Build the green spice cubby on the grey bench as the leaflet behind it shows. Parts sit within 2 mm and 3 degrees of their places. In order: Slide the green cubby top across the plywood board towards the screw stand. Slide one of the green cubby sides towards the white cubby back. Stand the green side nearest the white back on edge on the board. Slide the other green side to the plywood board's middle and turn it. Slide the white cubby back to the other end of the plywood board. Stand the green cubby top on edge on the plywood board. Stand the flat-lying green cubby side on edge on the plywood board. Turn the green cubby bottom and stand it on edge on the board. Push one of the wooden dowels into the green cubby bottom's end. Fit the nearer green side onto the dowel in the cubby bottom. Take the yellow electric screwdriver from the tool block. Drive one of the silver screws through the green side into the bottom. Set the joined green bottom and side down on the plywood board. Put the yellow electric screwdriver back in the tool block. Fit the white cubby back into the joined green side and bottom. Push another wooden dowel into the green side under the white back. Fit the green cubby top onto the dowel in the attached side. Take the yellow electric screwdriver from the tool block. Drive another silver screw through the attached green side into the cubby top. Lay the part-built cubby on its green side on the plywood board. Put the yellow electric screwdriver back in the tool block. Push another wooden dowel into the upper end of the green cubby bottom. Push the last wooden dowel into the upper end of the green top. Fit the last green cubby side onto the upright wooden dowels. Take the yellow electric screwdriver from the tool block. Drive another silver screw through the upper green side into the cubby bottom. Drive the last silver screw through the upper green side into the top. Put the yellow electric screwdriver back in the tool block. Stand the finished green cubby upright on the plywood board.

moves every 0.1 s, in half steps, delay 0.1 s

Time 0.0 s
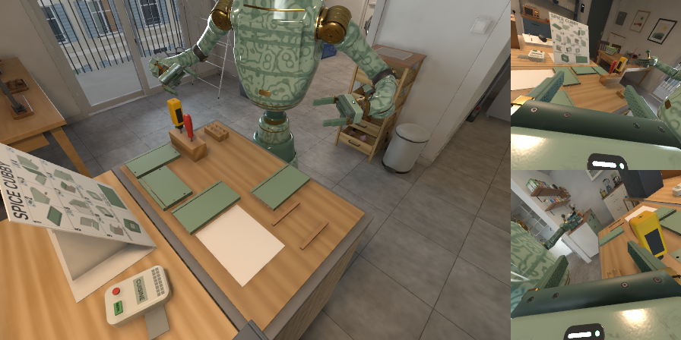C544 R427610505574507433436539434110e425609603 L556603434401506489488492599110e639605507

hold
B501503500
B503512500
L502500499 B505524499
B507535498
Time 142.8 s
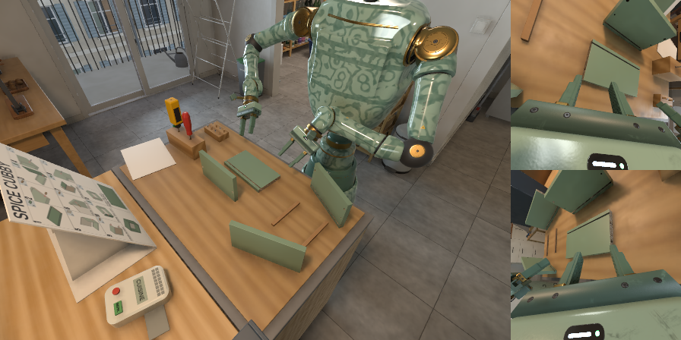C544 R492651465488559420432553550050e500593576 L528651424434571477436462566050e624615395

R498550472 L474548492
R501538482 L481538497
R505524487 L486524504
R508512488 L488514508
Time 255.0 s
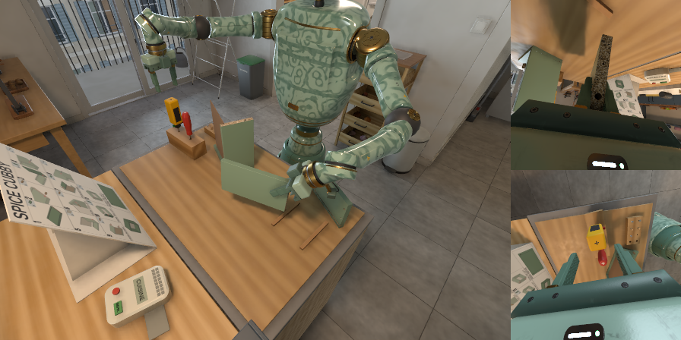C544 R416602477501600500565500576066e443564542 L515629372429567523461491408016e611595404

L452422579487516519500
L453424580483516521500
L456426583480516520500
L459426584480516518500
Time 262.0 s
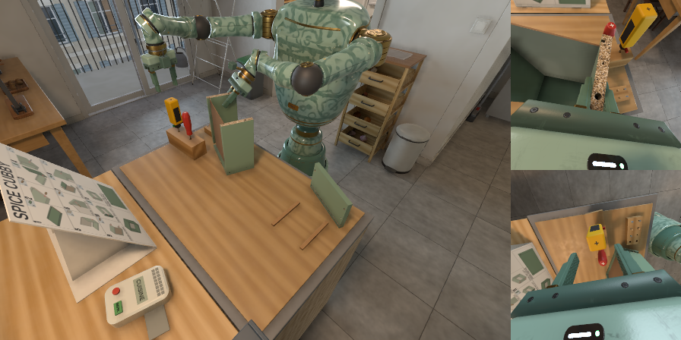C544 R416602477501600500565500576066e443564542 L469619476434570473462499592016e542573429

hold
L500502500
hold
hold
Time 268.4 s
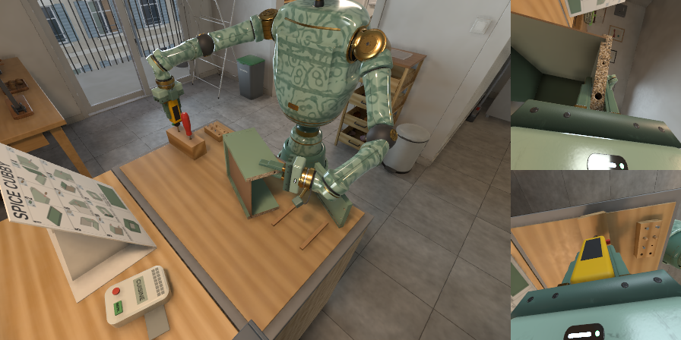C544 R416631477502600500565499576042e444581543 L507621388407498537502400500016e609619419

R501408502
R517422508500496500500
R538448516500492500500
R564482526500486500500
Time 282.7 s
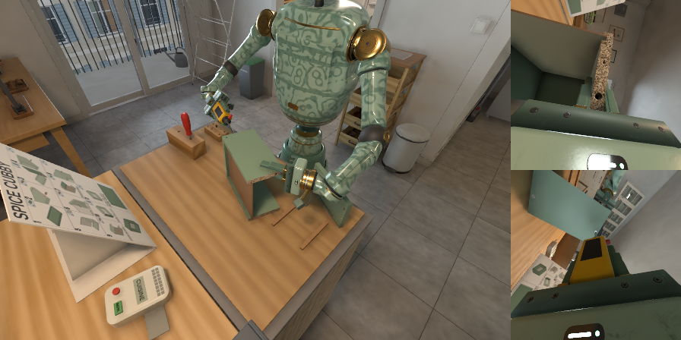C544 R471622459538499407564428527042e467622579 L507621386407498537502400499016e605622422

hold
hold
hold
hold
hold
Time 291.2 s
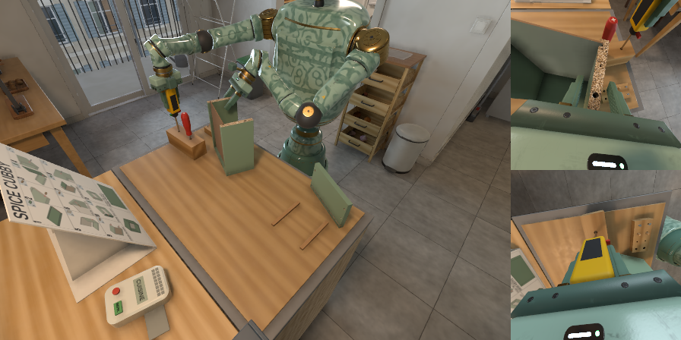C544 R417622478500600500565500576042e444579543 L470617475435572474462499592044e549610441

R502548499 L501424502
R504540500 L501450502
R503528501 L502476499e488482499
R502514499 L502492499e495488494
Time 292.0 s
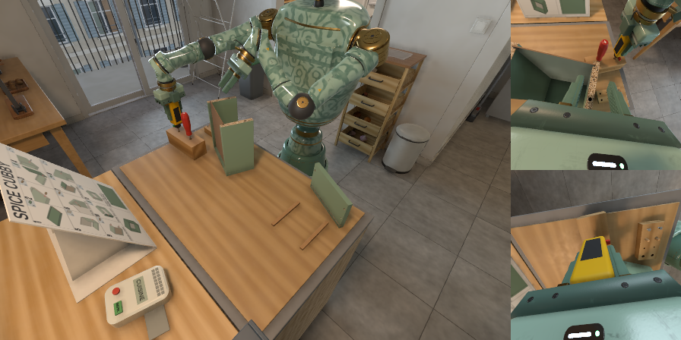C544 R417635478500600500565500576042e445586543 L470601475436572474462499592044e543603443

R502498499499500498524 L503490497507498506500
L506478493516494510500
L509464487528488518500
R503494501 L511454482537484525500
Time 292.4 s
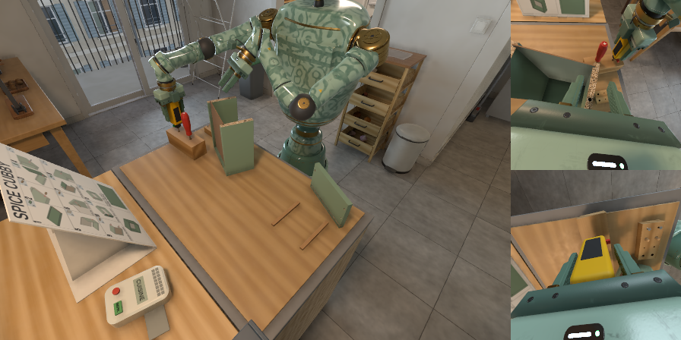C544 R417635477501600500565500576066e445586543 L470599474433571476460493591044e544603442

R503474501 L514452474545476528500
R501448502 L518456468548470524500
R501418502 L521464464547466521500e519526503
R501400502 L522474462545462517500e516528510
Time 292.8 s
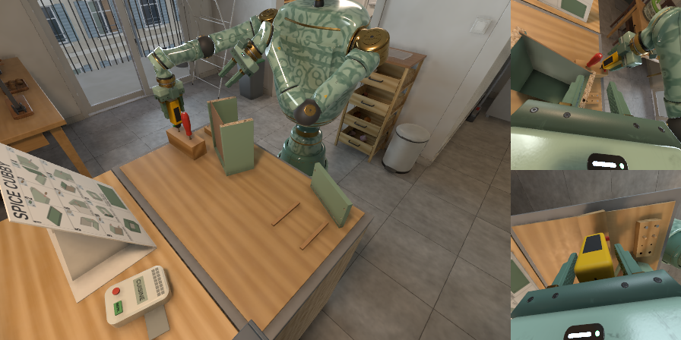C544 R417629477501600499565500576066e444583544 L473590469424564486450458576044e548607439

R500392500 L524482456543458513500e511526515
R500402500 L525490454540456511500
R500426500 L526496451538452507500
R501454502 L529502452536450506500e510506493
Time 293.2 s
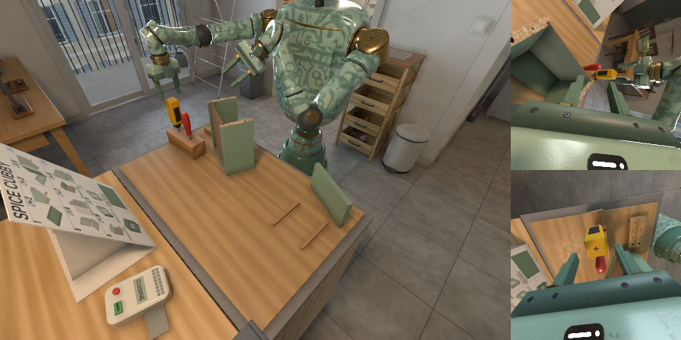C544 R417608477501600499565500576066e443571542 L478586460422561483439433541044e551612441

R501478502 L530510449533448505500e517488460
L531514447532446503500e524472437
L533518446532444503500e528456421
L536520449529444502500e537436407
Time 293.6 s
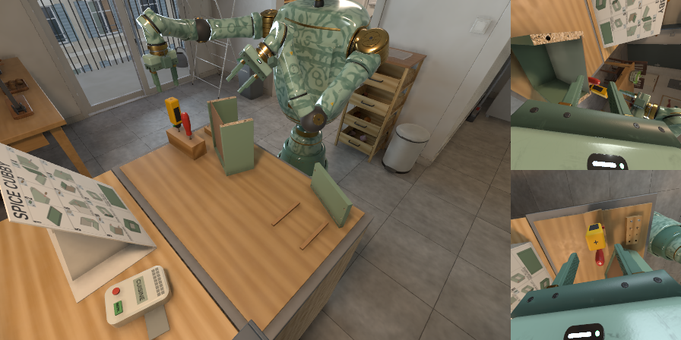C544 R417602478501600499565500576066e443567542 L484588449428564471434425499044e555611435

L538524448528442503500e543414400
L538526448526442504500e544400408
L539528450526442504500e543394421
L540530451524442505500e540394438
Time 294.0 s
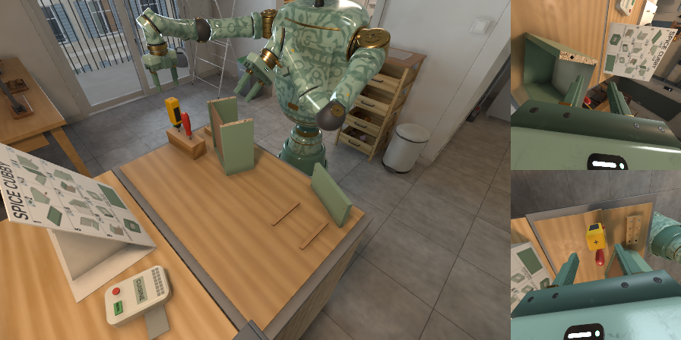C544 R417602477501600499565500576066e443567542 L492593438442569457445428458044e563595416

L542532452524442505500e536402458
L543534454522440505500
L544534456520440506500
L542536461520442506500
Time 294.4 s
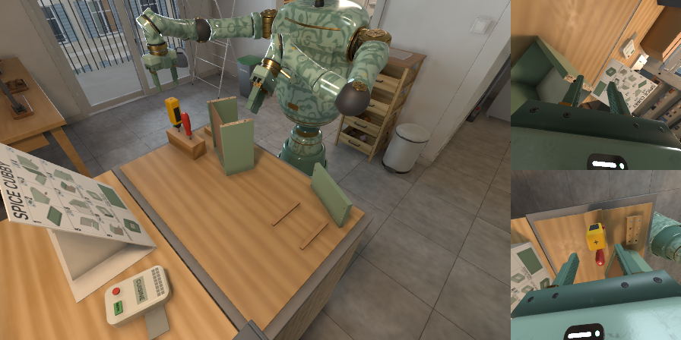C544 R417602477501600499565500576066e443567542 L500600428460575448472436428044e571576406

L542536461519442507500
L543536463517440508500
L543538465515440509500e520488491
L542538466516440510500e523498492
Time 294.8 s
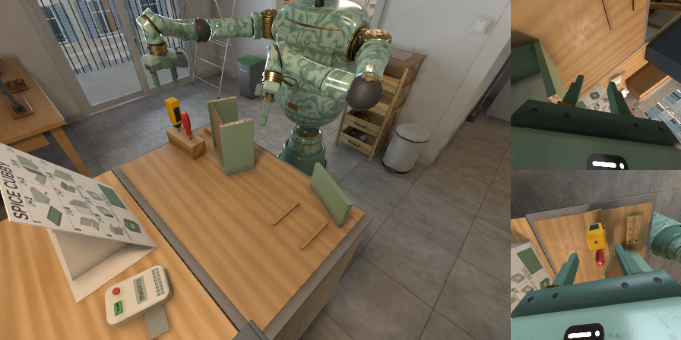C544 R417603477501600499565500576066e443567542 L509608419479581446510446416044e576570403

L540540467514440511500e525502491
L541540469512442512500
L540542471513442514500
L538540472511440515500
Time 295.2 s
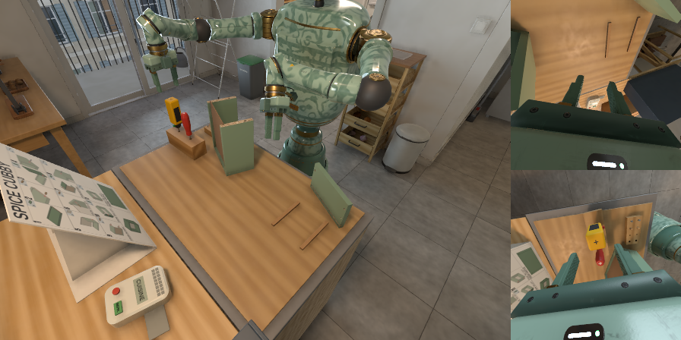C544 R417603477501600499565500576066e443567542 L518617412496586449550457424044e581570401

L536540473510440517500
L536542473510442517500
L536542473508442518500e537524494
L534542474508442518500
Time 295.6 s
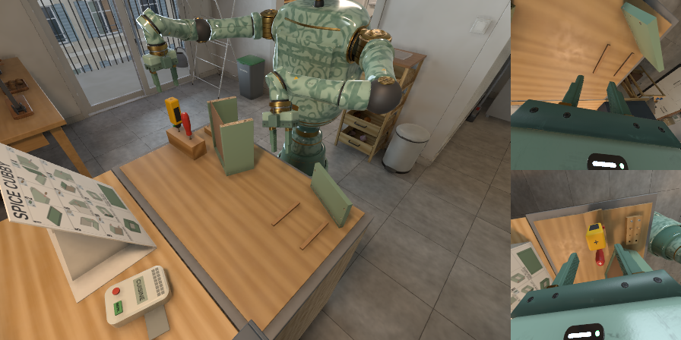C544 R417602477501600499565500576066e443567542 L525626406506590457582471451044e588572400

L532542473507442521500
L530542473505442522500
L530540473504444523500
L526538475504448523500
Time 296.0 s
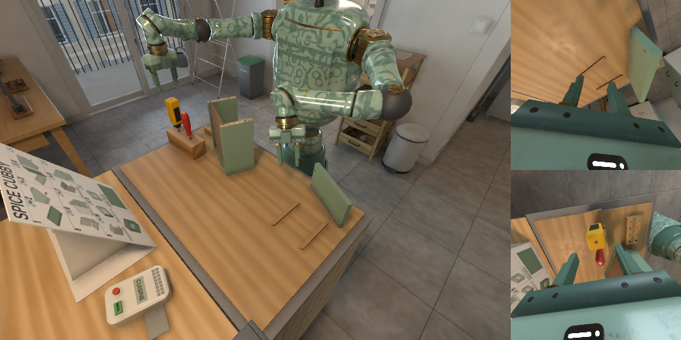C544 R417602477501600499565500576066e443567542 L532635400510593465598486489044e596577399

L521530479502458519500
L516522486499470513500
L508510494501484506500
L502502499
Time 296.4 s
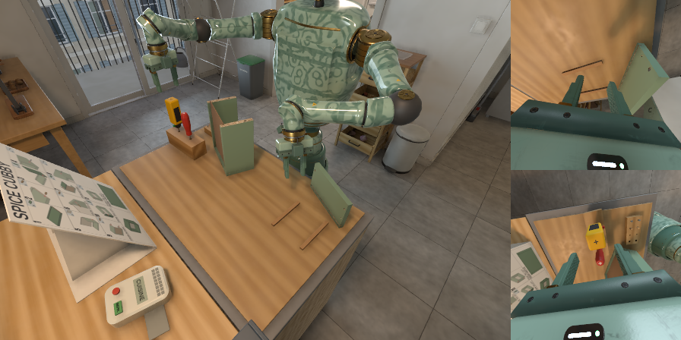C544 R417602477501600499565500576066e443567542 L536642396507595470598499521044e603580399

hold
hold
hold
R503494501 L501494502498500501500
R503482501e503476503 L501482502e502484504
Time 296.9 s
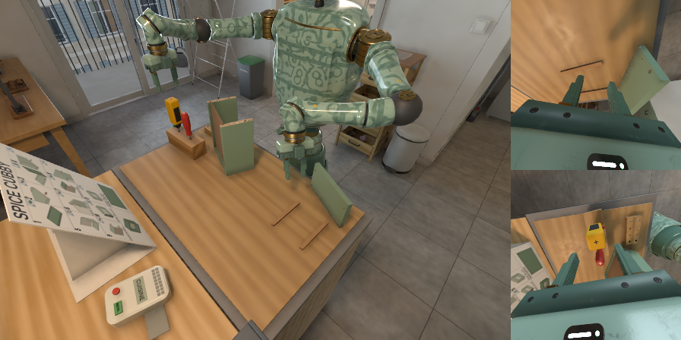C544 R417602477501600499565500576066e443567542 L536642395507595470597500523044e603580399

R501464502e506454504 L502466499e502464505
R502448504499500503500e510442502 L502450499e502450505
R503448503e509446500 L501448502e501448506
R501452502e510448498 L501452502e501450506
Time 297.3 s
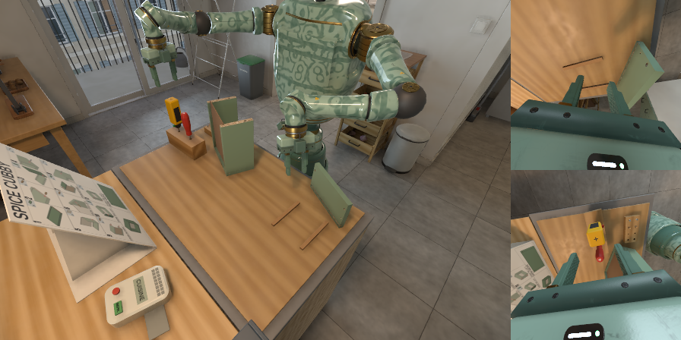C544 R417596478500600499565500576066e444559542 L537635395507595470597500523044e603574400

R500458500e511452495 L500456500e501454506
R500456500e511452495 L500454500e501452506
R500456500500500500500e511454495 L501456502e501452506
R501458502e511456495 L501460502e501454506
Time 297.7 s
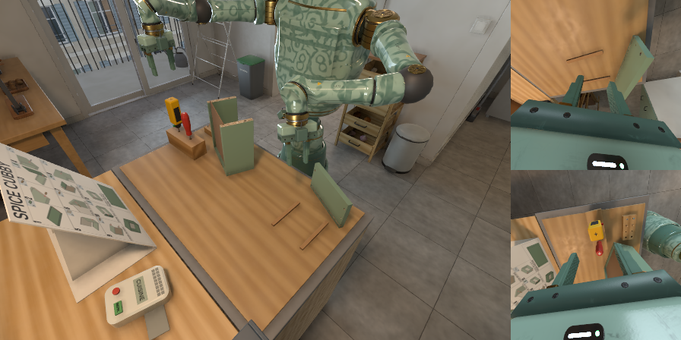C544 R417586478500600499565500576066e446548542 L536625395507595470597500523044e603563401

R500468500e509462496 L500468500e501458506
R500484500e506476495 L500482500e497472503
R500496500
hold
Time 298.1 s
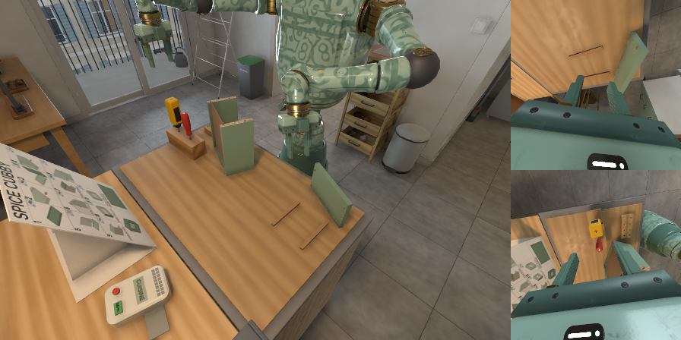C544 R417579478500600499564500576066e448540541 L536619395507595470597500523044e603555403

R500498500500500500500 L500498500
hold
hold
B497503505
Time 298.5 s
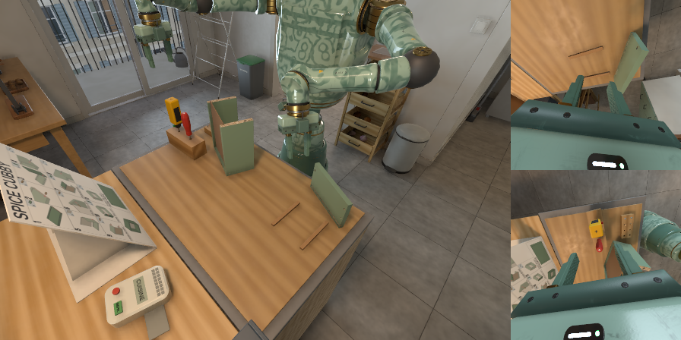C544 R417580477500600499564500576066e448540541 L536619395507595470597500523044e603555403

B489509518
B481516533
L511498500 B477519540
B479518536
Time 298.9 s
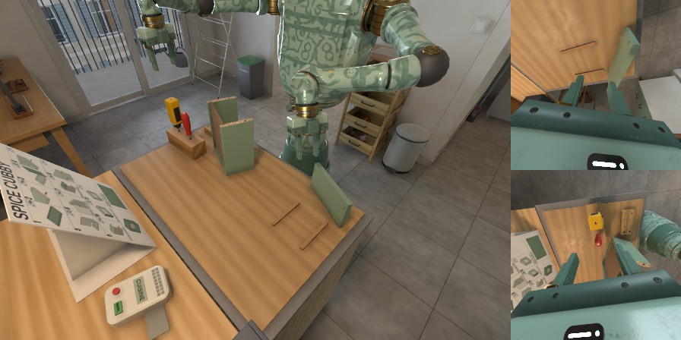C544 R424580471501600499561500579066e453540535 L547619394509595470596500528044e614555405

B488511521
hold
hold
hold
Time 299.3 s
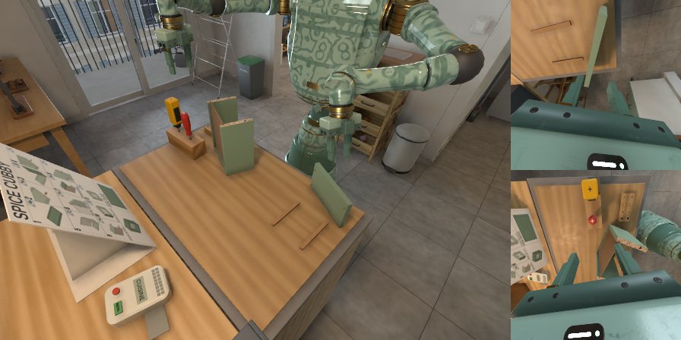C544 R438579461500600499555501584066e461540527 L566619393510595471594501534044e631555408

hold
hold
hold
hold
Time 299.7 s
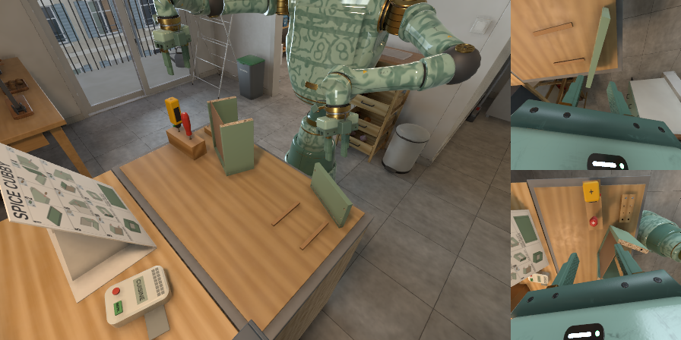C544 R437579461500600499555500583066e460540527 L565619393510595471594500534044e630555408

hold
hold
R503500503500498500460
R505512511500492504460
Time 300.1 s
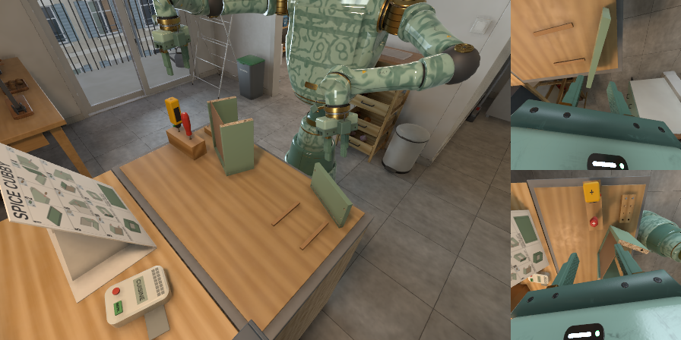C544 R437579461500600499555500583066e460540527 L565619393511595471594500534044e630555408

R505528522498484510474
R508552538497472517500
R515572553495460524500
R519584562494452527500
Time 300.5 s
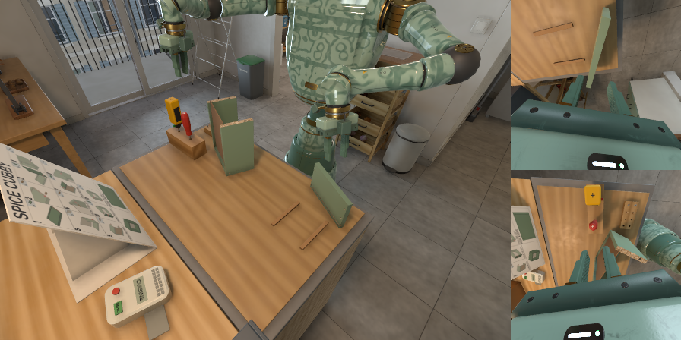C544 R438585465493600498545505589026e457546535 L565619393511595471594500534044e630555408

R522588563493448529500
R523590562493448529500
R525588561493448529500
R527586560496448530500
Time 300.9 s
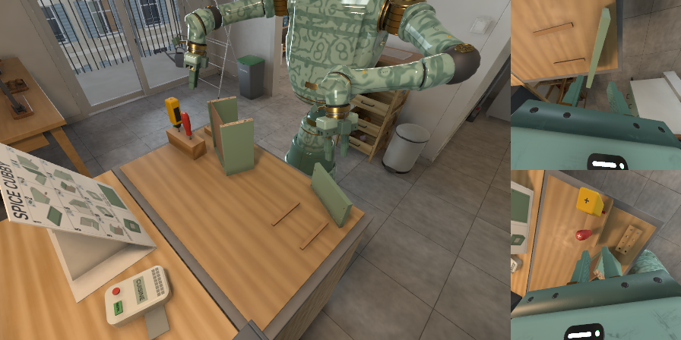C544 R442604478475596487508515599023e455559556 L565619393511595471594500534044e630555408

R527586560494448531500
R528586558494448531500
R531586559494448531500
R533584558494448531500
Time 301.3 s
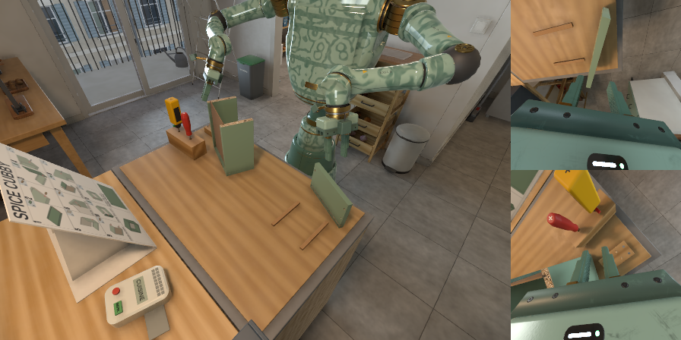C544 R448622491461588472467516593023e458566577 L565619393511595471594500534044e630555408

R534584557492446532500
R535580552493448529500
R536574550494452527500
R529558540495464522500
